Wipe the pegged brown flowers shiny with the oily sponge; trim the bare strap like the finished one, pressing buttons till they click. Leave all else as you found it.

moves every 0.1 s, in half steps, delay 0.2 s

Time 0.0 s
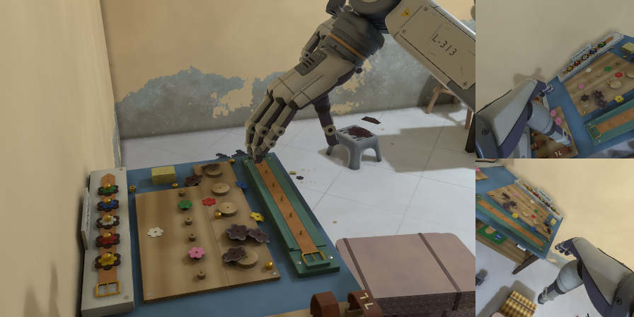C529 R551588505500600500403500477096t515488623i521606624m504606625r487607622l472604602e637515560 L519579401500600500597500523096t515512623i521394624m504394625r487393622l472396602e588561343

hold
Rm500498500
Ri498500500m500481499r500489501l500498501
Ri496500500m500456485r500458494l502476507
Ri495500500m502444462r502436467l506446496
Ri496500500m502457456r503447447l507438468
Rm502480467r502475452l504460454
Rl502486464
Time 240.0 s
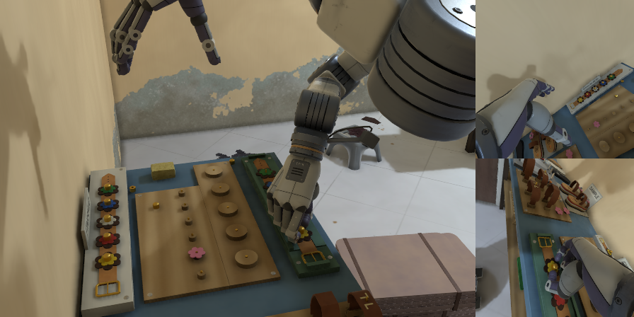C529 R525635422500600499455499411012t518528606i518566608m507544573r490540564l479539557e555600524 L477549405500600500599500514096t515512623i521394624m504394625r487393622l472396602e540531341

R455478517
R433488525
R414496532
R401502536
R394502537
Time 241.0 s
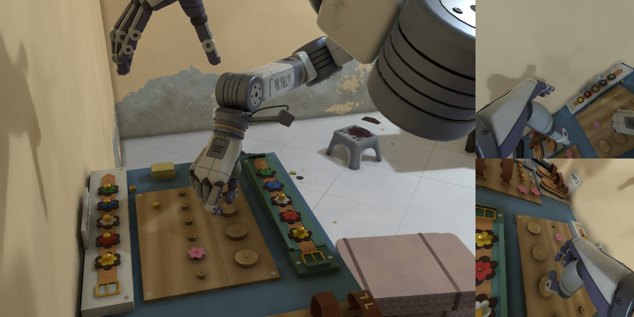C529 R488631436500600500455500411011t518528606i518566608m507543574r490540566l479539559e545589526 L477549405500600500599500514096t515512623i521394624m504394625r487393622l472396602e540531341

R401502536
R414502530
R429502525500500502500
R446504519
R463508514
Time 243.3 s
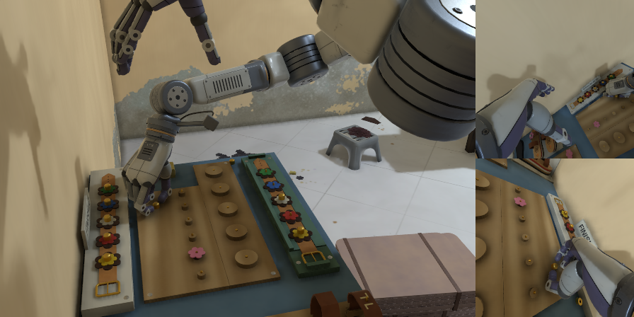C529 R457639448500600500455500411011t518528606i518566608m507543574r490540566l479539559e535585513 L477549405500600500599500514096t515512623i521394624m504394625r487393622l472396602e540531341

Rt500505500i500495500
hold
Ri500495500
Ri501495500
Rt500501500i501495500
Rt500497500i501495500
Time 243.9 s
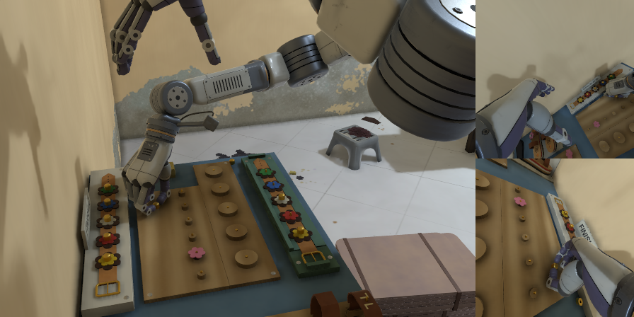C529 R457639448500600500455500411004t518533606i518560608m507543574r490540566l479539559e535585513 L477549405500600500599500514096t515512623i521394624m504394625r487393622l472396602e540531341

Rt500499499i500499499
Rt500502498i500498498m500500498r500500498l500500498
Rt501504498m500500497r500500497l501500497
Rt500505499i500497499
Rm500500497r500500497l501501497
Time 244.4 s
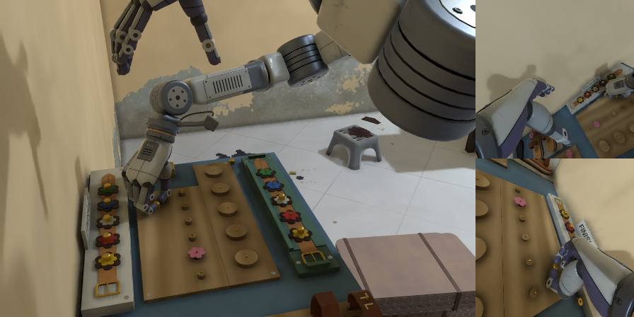C529 R457639448500600500455500411002t518533606i519558607m507544572r490540564l479539558e535585513 L477549405500600500599500514096t515512623i521394624m504394625r487393622l472396602e540531341

Rt500503499m500500497r500500497
Ri501496499m500500497l500500498
Rt501504498m500500497r500500497l500500498
R500494500t501503499m500500497e495492505
R500488500
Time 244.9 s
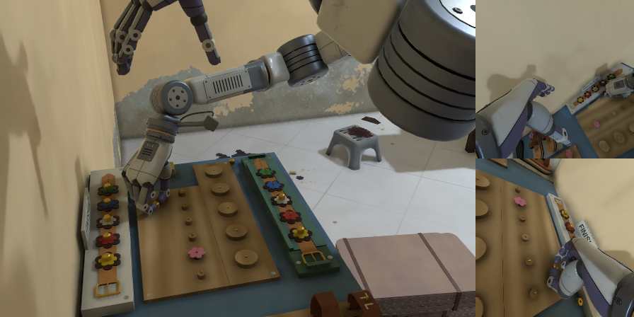C529 R457639448500600500455500411001t518534606i519557608m507544568r490540561l479540555e535585513 L477549405500600500599500514096t515512623i521394624m504394625r487393622l472396602e540531341

R502478500i500496498m500501498r499501499l500501499
R508472499
R527470496
R550476490m500500499r500501499l500501499
R575486486
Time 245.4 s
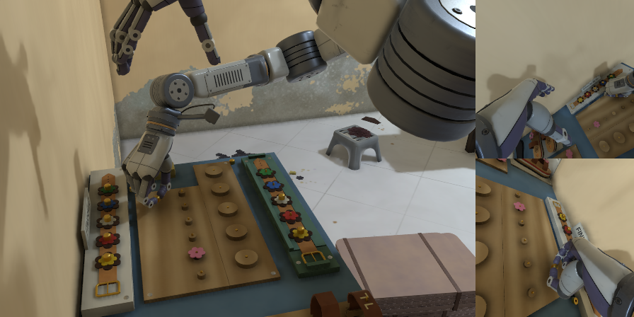C529 R459634448500600500455500411002t518534606i518557608m507545565r490541558l478541553e535583516 L477549405500600500599500514096t515512623i521394624m504394625r487393622l472396602e540531341

R592494483
R602500482500500498500
R609500480
R611500480
R613500480
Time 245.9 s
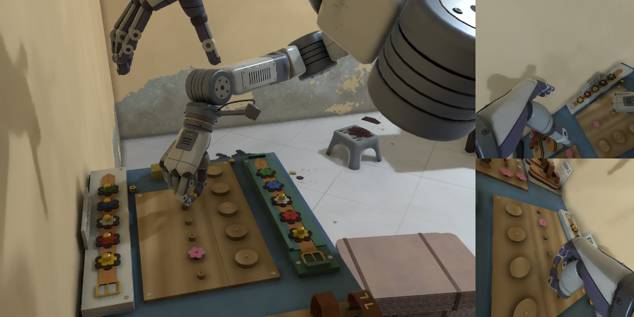C529 R482632443500600500455500411002t518534606i518557608m507544564r490541558l478541552e544586527 L477549405500600500599500514096t515512623i521394624m504394625r487393622l472396602e540531341

R611500480
R609500480
R598500482
R584502485
R565502488
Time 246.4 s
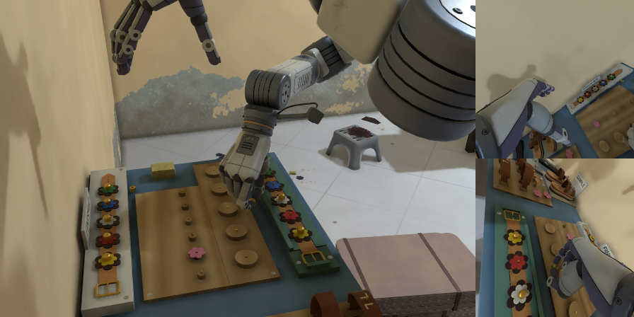C529 R507632438500600500455500411002t518534606i518557608m507544564r490541558l478541552e552590534 L477549405500600500599500514096t515512623i521394624m504394625r487393622l472396602e540531341

R546502491
R531504495
R519506497
R509506497
R502504498
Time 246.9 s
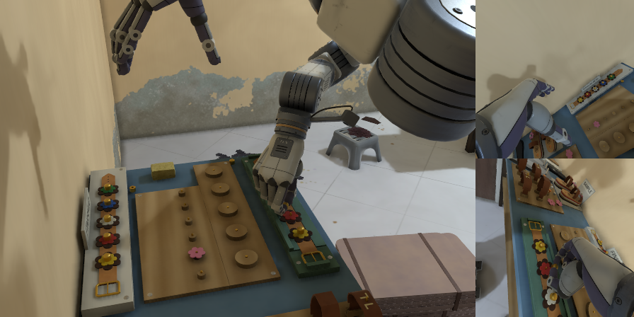C529 R520632436500600500455500411002t518534606i518557608m507544564r490541558l478541552e557593535 L477549405500600500599500514096t515512623i521394624m504394625r487393622l472396602e540531341

hold
hold
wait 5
R502502500
R506502501t500503499i501495497r500501499
R508504501
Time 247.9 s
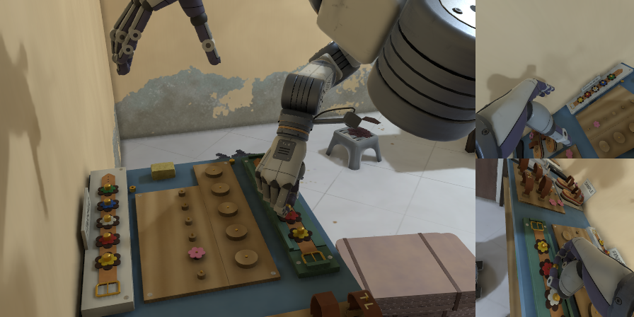C529 R521633436500600500455500411002t518534606i518557608m507544564r490541558l478541552e557593535 L477549405500600500599500514096t515512623i521394624m504394625r487393622l472396602e540531341

R508506501
R506506501
R502506500
R500506500
hold
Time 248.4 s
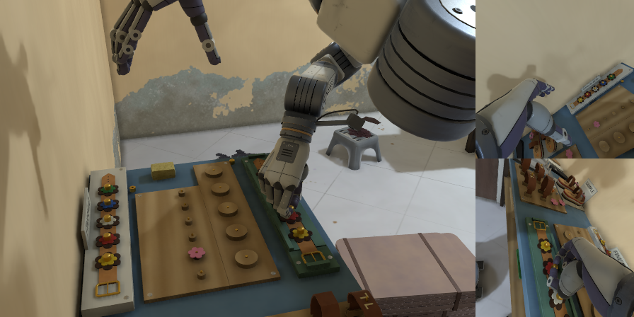C529 R522634436500600500455500411002t518534606i518557608m507544564r490542557l478541552e558594536 L477549405500600500599500514096t515512623i521394624m504394625r487393622l472396602e540531341

R500504498
R500504500e498496502
R500506500e498496502
hold
R500504500
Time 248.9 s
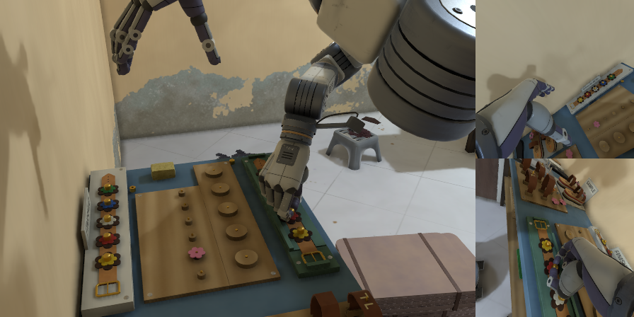C529 R522635436500600500455500411002t518534606i518557608m507544564r490542557l478541552e558594536 L477549405500600500599500514096t515512623i521394624m504394625r487393622l472396602e540531341

hold
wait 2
Rt500501499i500498499
Rt501500500i500499500
Rt500498500i500502500
Rt500495502i500504500
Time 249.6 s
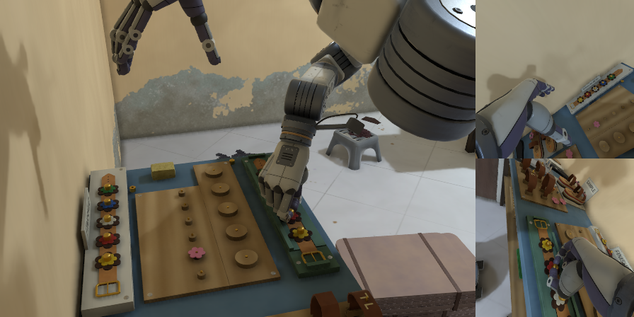C529 R522636436500600500455500411002t518534606i519557608m507544564r490542557l478541552e558594536 L477549405500600500599500514096t515512623i521394624m504394625r487393622l472396602e540531341

Rt499492501i499508499m500499502r500500502l500500502
Rt499494500i499508500m500499506l501498503
Rt499499499i499505500m500500506r500498506l500499503
Rm500500506r500499504l501497504
R500496500m499500505r500500504
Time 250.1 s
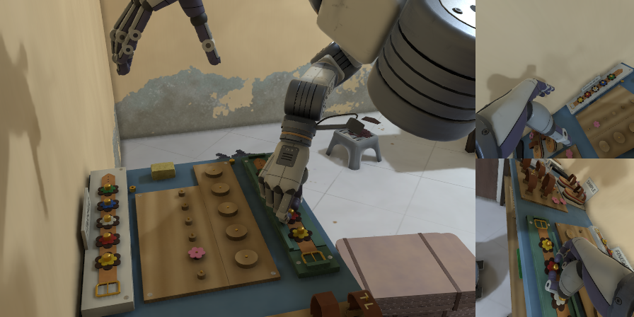C529 R522636436500600500455500411012t518526608i518564607m507543566r490542558l478541553e558594536 L477549405500600500599500514096t515512623i521394624m504394625r487393622l472396602e540531341

R500488500r500500502l501499503
R497478508500496500500r500500502
R491474519500488500500m500500501r500500502
R480478537500480500500r500500502l500500501
R470488558500472500500l500500501
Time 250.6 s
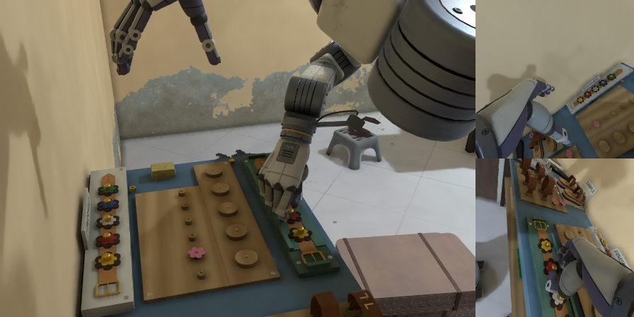C529 R522634436500600500456501410012t517528607i517566608m506543574r490541564l479538558e558593536 L477549405500600500599500514096t515512623i521394624m504394625r487393622l472396602e540531341

R461496575500466500500r500499501
R457500586498462500500
R454502592498458500500
R454502594500458500500
R454504592500456500500
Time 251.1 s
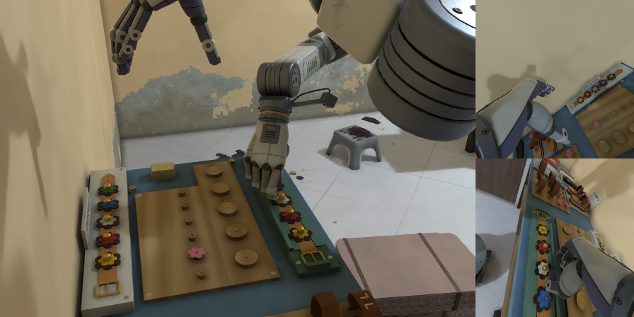C529 R514631454500600500483500402012t517528607i517566608m506543574r490540566l479539559e558578548 L477549405500600500599500514096t515512623i521394624m504394625r487393622l472396602e540531341

R452502591500456500500
R452502591500456500500
R455504590500458500500
R458504584500460500500
R463504577500464500500
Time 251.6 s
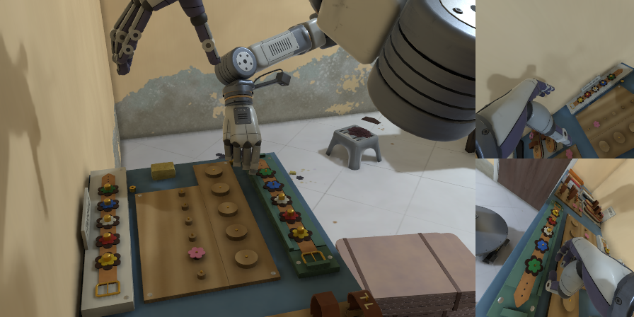C529 R503632475500600500516500401012t517528607i517566608m506543574r490540566l479539559e557574551 L477549405500600500599500514096t515512623i521394624m504394625r487393622l472396602e540531341

R470506560502470500500
R479514543502478500500
R488516526502484500500
R494516513502490500500
R497512504
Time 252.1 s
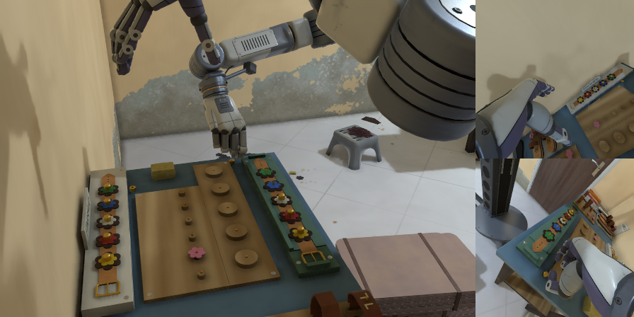C529 R495634493500600500544500410012t517528607i517566608m506543574r490540566l479539559e552574547 L477549405500600500599500514096t515512623i521394624m504394625r487393622l472396602e540531341

R500508502
R500504502500500500500
R500502500
hold
hold
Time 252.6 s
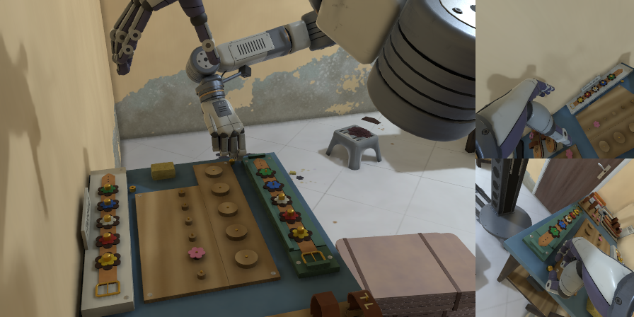C529 R494636495500600500547500412012t517528607i517566608m506543574r490540566l479539559e552574546 L477549405500600500599500514096t515512623i521394624m504394625r487393622l472396602e540531341

hold
R500508500
R500516500
R500522500
R498520500
R500516498
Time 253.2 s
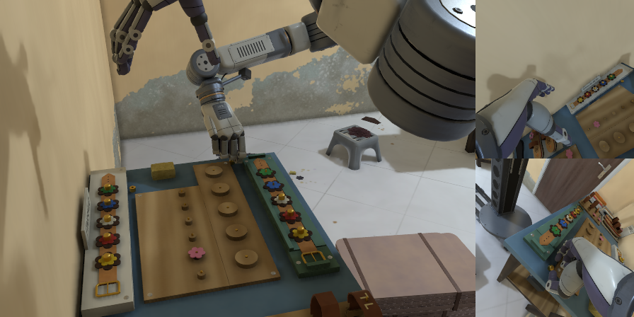C529 R494639495500600500547500412012t517528607i517566608m506543574r490540566l479539559e551576545 L477549405500600500599500514096t515512623i521394624m504394625r487393622l472396602e540531341

R500510500
R500506500
hold
hold
R500500500i500499500
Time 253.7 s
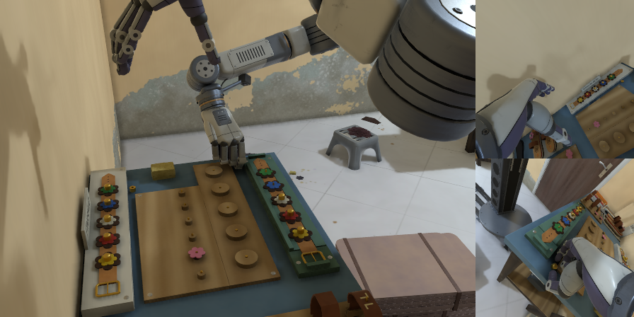C529 R494641494500600500547500412012t517528607i517566608m506543574r490540566l479539559e551577544 L477549405500600500599500514096t515512623i521394624m504394625r487393622l472396602e540531341

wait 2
Rt501505499i501495500
hold
Rt500504500i500495500
Rt500502500i500495500
Ri500495500
Rt500498500i501495500
Rt500498500i500499500
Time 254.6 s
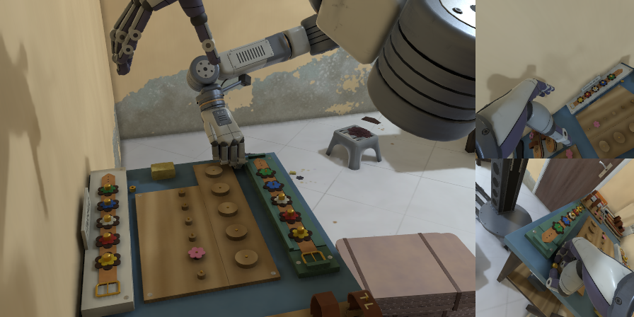C529 R494641494500600500547500412004t518533606i518560608m506543574r490540566l479539559e551577544 L477549405500600500599500514096t515512623i521394624m504394625r487393622l472396602e540531341

Rt500502499i500498499m500500499r500500499l500501499
Rt500504498i500498498m500500497r500500497l501500498
Rt501505498i501496498l501500497
Rm500500497r500500497l501500497
Rm500500497r500500497
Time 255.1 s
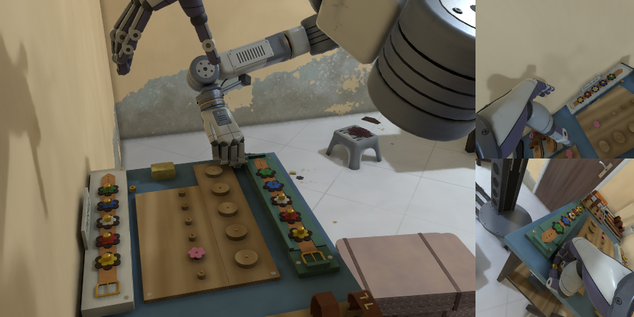C529 R494641494500600500547500412002t517533606i518557608m506543572r490540564l479539558e551577544 L477549405500600500599500514096t515512623i521394624m504394625r487393622l472396602e540531341

Rt500503499m500500497r500500497l500500498
Rm500500497r500500497l500501498
hold
Rm500500497r500501498l500501498
R500494500
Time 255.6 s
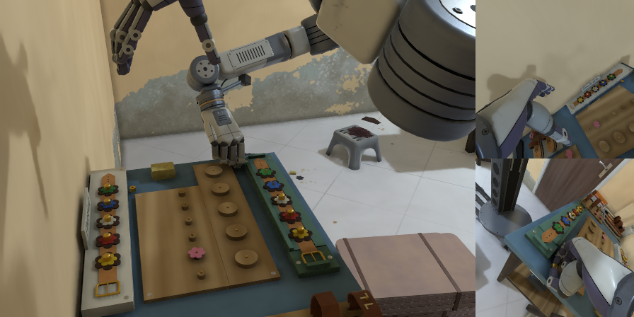C529 R494641494500600500547500412001t518534606i519557608m506543568r490540560l479539554e551577544 L477549405500600500599500514096t515512623i521394624m504394625r487393622l472396602e540531341

R500486500
R500480500500506500500t500502499m500501498r499501499l500501499
R502478498500514500500
R510476491500526500500
R517474483500538500500e531480535
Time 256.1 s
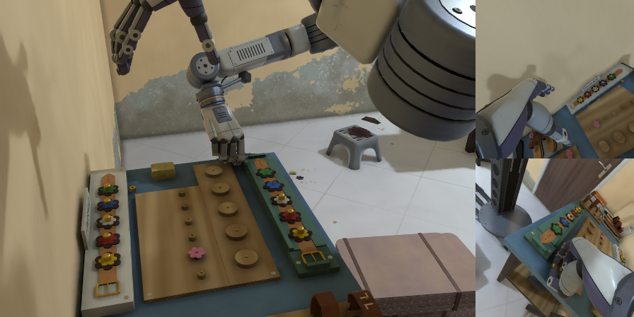C529 R494638494500600500545500411002t518534606i519557608m506544565r490541558l479541552e552575546 L477549405500600500599500514096t515512623i521394624m504394625r487393622l472396602e540531341

R529478472500550500500
R538486464500558500500
R546492457500564500500
R546494453500566500500
R543496459498562500500
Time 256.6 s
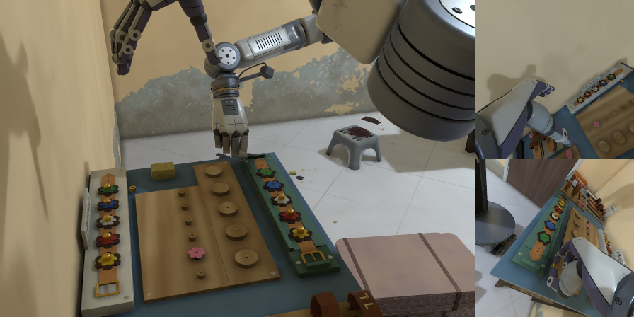C529 R500633488500600501507501400002t518534606i519557608m506544564r490542558l478541552e563570556 L477549405500600500599500514096t515512623i521394624m504394625r487393622l472396602e540531341

R536496463498552500500
R529498472498542500500
R522500477498532500500
R515502484498520500500
R510504491500512500500
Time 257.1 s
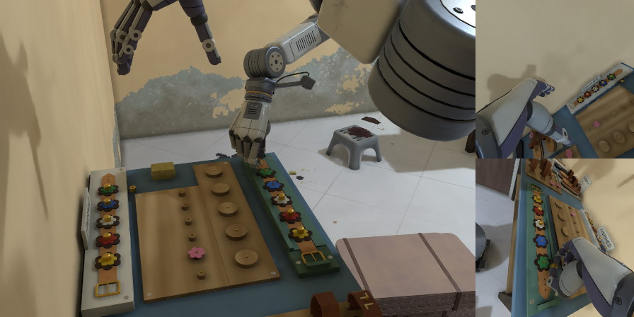C529 R510632479500600500462500407002t518534606i519557608m506544564r490542558l478541552e570567561 L477549405500600500599500514096t515512623i521394624m504394625r487393622l472396602e540531341

R505504497
R502504498
hold
hold
hold
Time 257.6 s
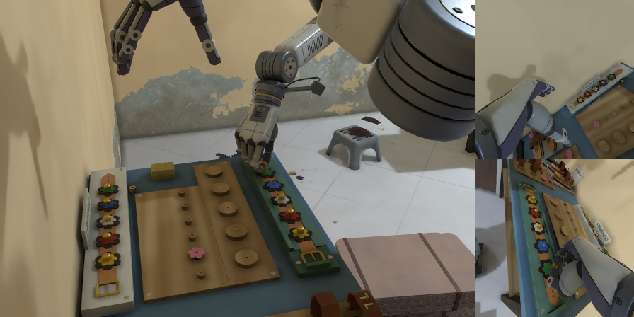C529 R511633477500600500455500411002t518534606i519557608m506544564r490542558l478541552e571567561 L477549405500600500599500514096t515512623i521394624m504394625r487393622l472396602e540531341

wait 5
R502502502
R504504503
R506506503
R504506501
R502504500
R500504500
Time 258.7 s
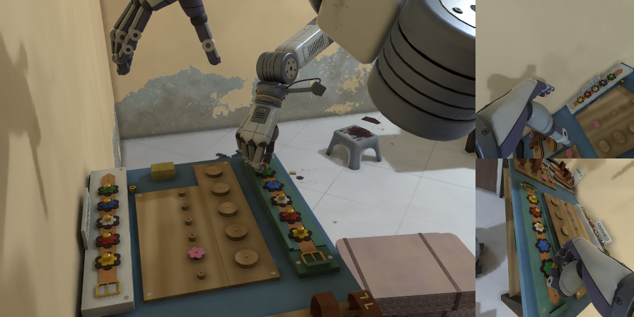C529 R512634477500600500455500411002t518534606i519557608m506544564r490542558l478541552e571567561 L477549405500600500599500514096t515512623i521394624m504394625r487393622l472396602e540531341

R500504500
R500504500
R500504500
R500506500
R500506500
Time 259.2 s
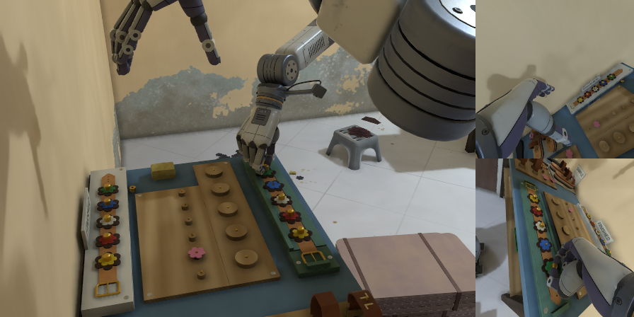C529 R512635477500600500455500411002t518534606i519557608m506544564r490542558l478541552e571567561 L477549405500600500599500514096t515512623i521394624m504394625r487393622l472396602e540531341

R500504500
R500502500
hold
hold
Rr500501499
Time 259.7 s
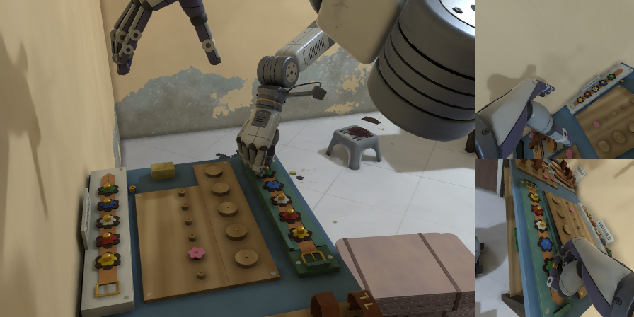C529 R512636477500600500455500411002t518534606i519557608m506544564r490542558l478541552e571568561 L477549405500600500599500514096t515512623i521394624m504394625r487393622l472396602e540531341

Rt500501500i500499500r500501500
Rt500499500i500501500r500499500
Rt500496501i500503500r500499500
Rt500495500i500505499
Rt500493501i499507499m500499505r500500503l500500502
Rt500498500i499505500m500499507r500500504l500499503
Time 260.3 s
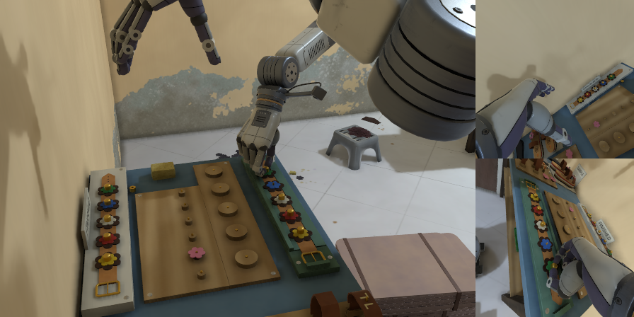C529 R512636477500600500455500411007t518531607i519560608m506544564r490541558l478541552e571568561 L477549405500600500599500514096t515512623i521394624m504394625r487393622l472396602e540531341

Rm500499507r500499503
R500498500m500500505r500500502l501498504
R500490500m500500504r500500502
R498482500r500500502l501499503
R484476497499496506500r500500502l500500502
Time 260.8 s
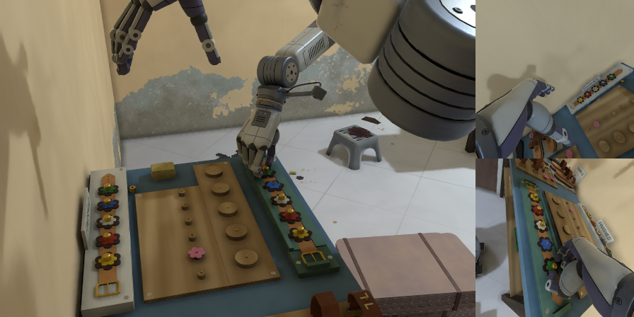C529 R512635477500600500455500411011t518528607i518565608m506543573r490541562l479539557e571567561 L477549405500600500599500514096t515512623i521394624m504394625r487393622l472396602e540531341

R466474494498492512500r500500502l500500502
R441482490499488518500r500500502
R421492487499484520500r500500502
R406500482500480524500
R396502481500478526500e452530460
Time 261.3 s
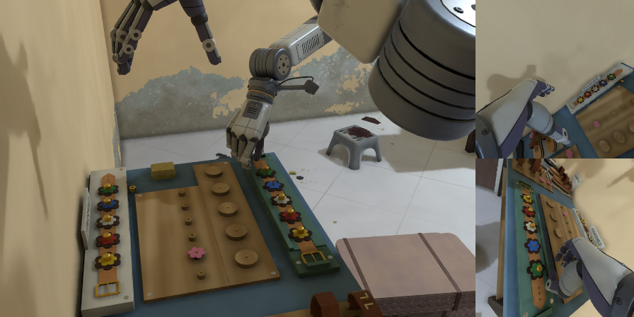C529 R503631476491600499461496408010t518529607i518565608m506543574r490541565l479539559e569568560 L477549405500600500599500514096t515512623i521394624m504394625r487393622l472396602e540531341

R392502480501478529500
R391500482501480531500
R393502482503480531500
R391502482505480531500
R392502480505480531500
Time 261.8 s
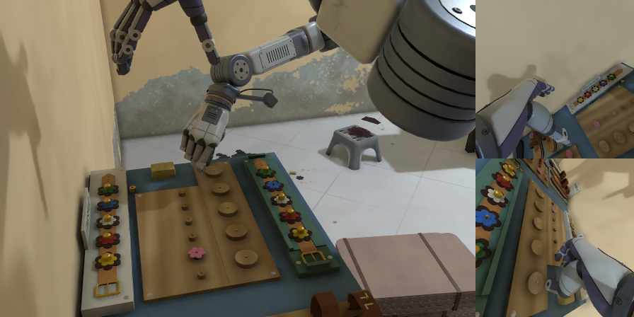C529 R473631471466594496482489402010t518529607i518565608m506543574r490541566l479539559e555577547 L477549405500600500599500514096t515512623i521394624m504394625r487393622l472396602e540531341

R394502480505480529500
R405502484506482527500
R419504487506486523500
R439510490507490519500
R457514493506492515500
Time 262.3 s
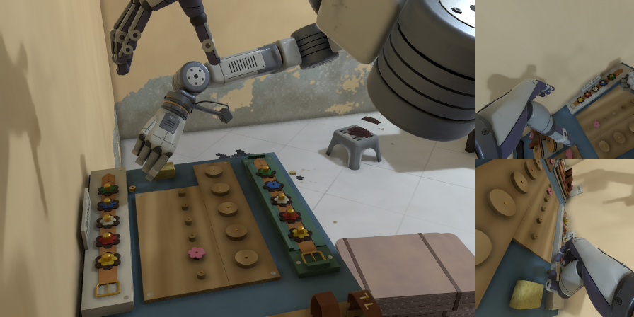C529 R447631467446584493501492400010t518529607i518565608m506543574r490541566l479539559e542582530 L477549405500600500599500514096t515512623i521394624m504394625r487393622l472396602e540531341

R474516496502494511500
R490514500501498506500
R498512502
hold
R500502500
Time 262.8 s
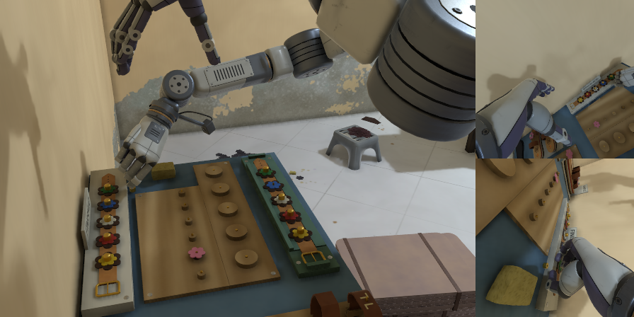C529 R441634466440580492505495400010t518529607i518565608m506543574r490541566l479539559e540584524 L477549405500600500599500514096t515512623i521394624m504394625r487393622l472396602e540531341

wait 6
R500502498
R498506498
R498512498500498500500
R496512497
R498512498
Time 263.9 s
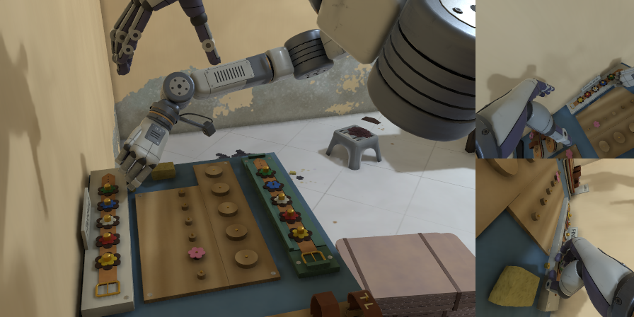C529 R441635465440580493505495400010t518529607i518565608m506543574r490541566l479539559e540585523 L477549405500600500599500514096t515512623i521394624m504394625r487393622l472396602e540531341

R498512500
R498512500
R498508500
R498508500
hold
